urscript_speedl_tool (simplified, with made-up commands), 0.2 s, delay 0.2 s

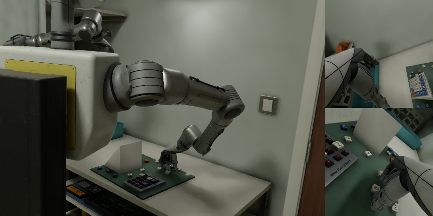R 68 596 1381, 0 100 0, -77 0 64, 14, tips 16 30 122, 18 72 124, 7 47 80, -11 43 71. L -252 128 1415, 0 100 0, -32 0 -95, 104, tips 9 10 133, 25 -112 135, 6 -113 135, -11 -113 131. Base. Camera 621, 1 20 98, 100 -7 0

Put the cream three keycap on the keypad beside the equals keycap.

right: speedl(in_tool([0.000, -0.001, 0.005, 0.00, 0.01, -0.04]), a=5)
right: rq_move(235)
right: set_thumb([0.000, 0.010, 0.003])
right: set_index([0.000, -0.007, 0.002])
right: set_middle([-0.002, 0.000, 0.006])
right: set_ring([0.000, -0.002, 0.009])
left: speedl(in_tool([0.000, 0.000, 0.000, 0.00, 0.00, 0.00]), a=5)
left: rq_move(0)
left: set_thumb([0.000, 0.000, 0.000])
left: set_index([0.000, 0.000, 0.000])
left: set_middle([0.000, 0.000, 0.000])
left: set_ring([0.000, 0.000, 0.000])
set_base([0.000, 0.000, 0.00])
